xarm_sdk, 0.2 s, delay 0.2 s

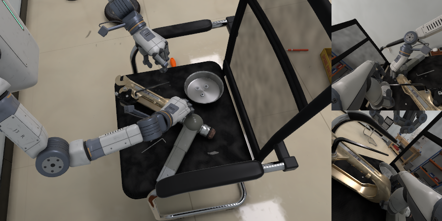R 501 -161 487, 20 17 -97, 69 67 26, 35, tips 13 21 124, 20 73 125, 4 69 126, -12 65 121, -27 68 109. L 458 -58 622, 10 -32 -94, -57 76 -32, 26, tips 16 -18 107, 16 -75 108, 6 -44 75, -10 -40 66, -22 -38 60. Camera 426 -604 1312, 4 49 -87, 98 -20 -7
right.set_servo_cartesian([501.2, -161.5, 487.3, 164.9, 1.1, 133.7])
right.set_gripper_position(313)
right.move_thumb(13.5, 20.9, 123.9)
right.move_index(20.2, 72.9, 125.4)
right.move_middle(3.9, 69.5, 126.0)
right.move_ring(-12.5, 65.2, 121.2)
right.move_little(-27.2, 67.5, 109.1)
left.set_servo_cartesian([457.8, -57.9, 622.1, -161.4, -6.4, -144.9])
left.set_gripper_position(230)
left.move_thumb(16.2, -18.4, 107.0)
left.move_index(16.2, -75.2, 107.9)
left.move_middle(6.0, -43.6, 74.8)
left.move_ring(-9.5, -40.3, 66.0)
left.move_little(-21.6, -38.5, 60.0)

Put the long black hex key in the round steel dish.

right.set_servo_cartesian([496.5, -157.7, 479.5, 165.1, 0.2, 133.8])
right.set_gripper_position(180)
right.move_thumb(22.1, 49.9, 115.8)
right.move_index(20.1, 57.7, 122.1)
right.move_middle(4.5, 59.5, 122.2)
right.move_ring(-12.2, 62.0, 120.7)
right.move_little(-27.1, 67.4, 109.0)
left.set_servo_cartesian([451.3, -62.6, 620.2, -159.7, -7.5, -153.3])
left.set_gripper_position(91)
left.move_thumb(17.1, -28.4, 105.5)
left.move_index(17.9, -63.9, 106.6)
left.move_middle(6.0, -43.6, 72.8)
left.move_ring(-9.5, -40.3, 64.9)
left.move_little(-20.6, -39.5, 58.5)
